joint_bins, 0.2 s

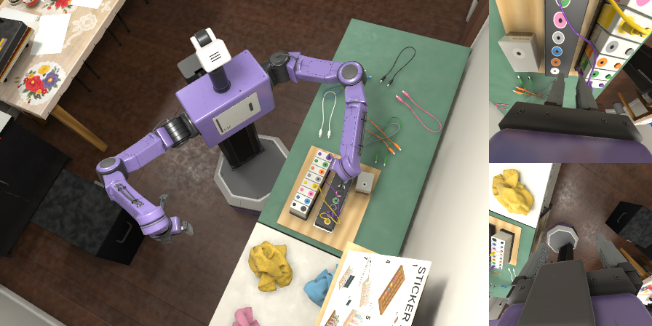R joints 154 66 52 91 -8 -147 101, 442 -420 1208, 0 0 -100, -36 -93 0, 94. L joints 108 40 66 87 71 119 -53, 501 233 973, -29 14 -95, -80 -57 16, 25. Torso joints 750. Base. Camera 901 -167 2490, -39 6 -92, 51 84 -17

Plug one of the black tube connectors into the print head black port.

128 128 128 128 128 128 128 255 128 154 129 135 136 131 148 68 128 128 128 128
